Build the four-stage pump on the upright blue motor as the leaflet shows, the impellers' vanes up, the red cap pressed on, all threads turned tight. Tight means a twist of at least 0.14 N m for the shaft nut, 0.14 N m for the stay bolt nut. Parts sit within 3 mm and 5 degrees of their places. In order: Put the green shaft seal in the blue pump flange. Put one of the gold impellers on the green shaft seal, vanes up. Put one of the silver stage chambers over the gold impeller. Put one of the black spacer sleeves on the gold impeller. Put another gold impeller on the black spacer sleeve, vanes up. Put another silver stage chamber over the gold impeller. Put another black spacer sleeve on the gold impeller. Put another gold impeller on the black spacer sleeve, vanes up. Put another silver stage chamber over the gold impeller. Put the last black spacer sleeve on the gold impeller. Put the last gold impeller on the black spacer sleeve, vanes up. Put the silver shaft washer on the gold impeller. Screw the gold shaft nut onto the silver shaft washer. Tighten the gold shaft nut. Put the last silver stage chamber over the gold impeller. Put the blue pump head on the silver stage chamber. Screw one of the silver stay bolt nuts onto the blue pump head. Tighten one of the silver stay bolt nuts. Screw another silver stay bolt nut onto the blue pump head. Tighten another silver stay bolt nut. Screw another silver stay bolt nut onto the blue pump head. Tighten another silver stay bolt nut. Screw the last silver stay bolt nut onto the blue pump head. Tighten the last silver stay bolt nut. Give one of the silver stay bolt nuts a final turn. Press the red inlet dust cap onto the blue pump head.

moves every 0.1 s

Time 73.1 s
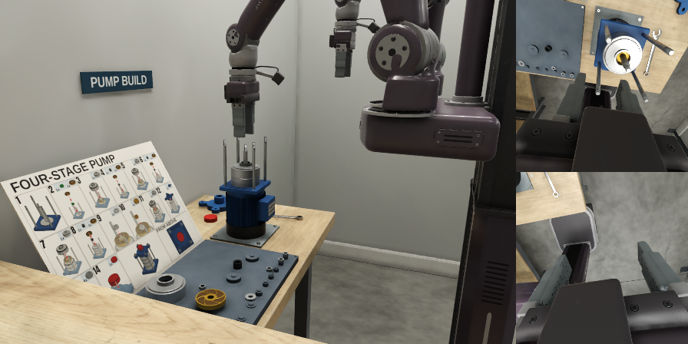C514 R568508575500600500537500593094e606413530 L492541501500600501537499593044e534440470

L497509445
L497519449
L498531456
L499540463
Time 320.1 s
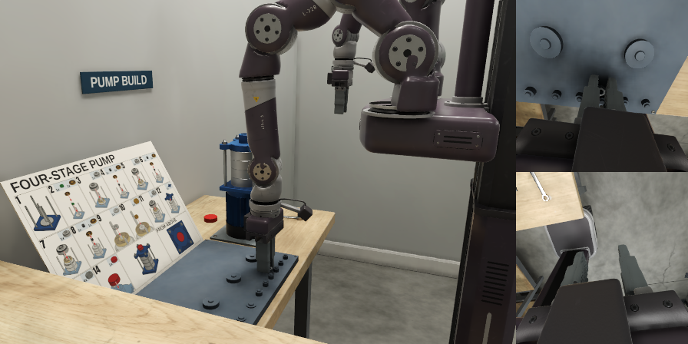C514 R568537575500600500537500593045e593420546 L506609455500600500543500590012e509482455

hold
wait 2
L500490500
Re500500500 L500480500500498500500e500481500
Re500501500 L500469503500486500500e500470503
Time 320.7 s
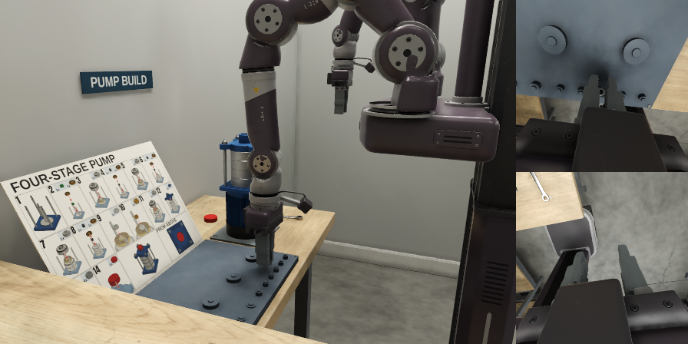C514 R568537575500600500537500593045e593420546 L505605455500600500542500591012e509478455

Re500501500 L500461508500473500500e500462507
Re500501500 L499459513500465500500e499460512
Re500501500 L499460517500461499500e505461514
Re500501500 L499460519500459499500e517463511
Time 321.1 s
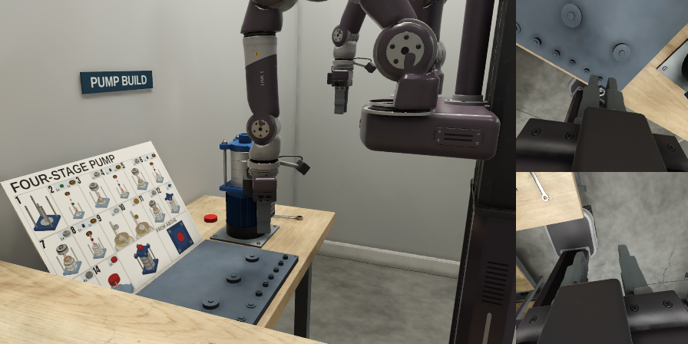C514 R568537575500600500537500593045e593420546 L504586461500600500488500599012e510462459

Re500501500 L499460519500458499500e523465508
L498460520500458500500
L497460520500458500500
L498461520500458499500e525471503
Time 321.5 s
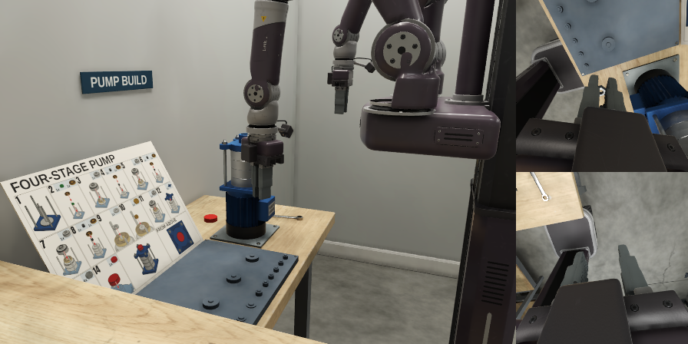C514 R568537575500600500537500593045e593420546 L503571469499600500439500579012e519446463

L498461520500459499500
L499460519500459500500
L498460520500458500500
L498461520500458499500
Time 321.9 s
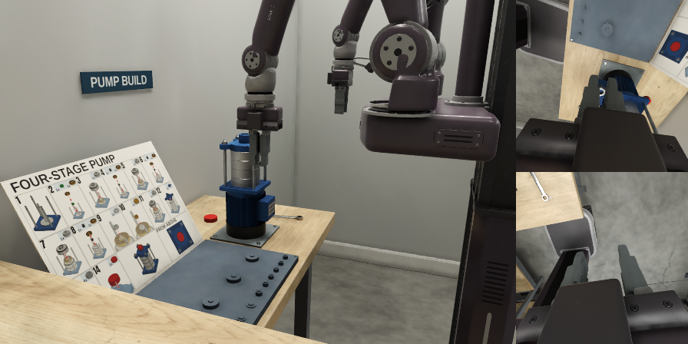C514 R568537575500600500537500593045e593420545 L502554477499600500404499529012e530435463

L498461520500458499500
Re497497503 L498463523500459499500e511491499
L497467527500459500500
L497478532500461500500
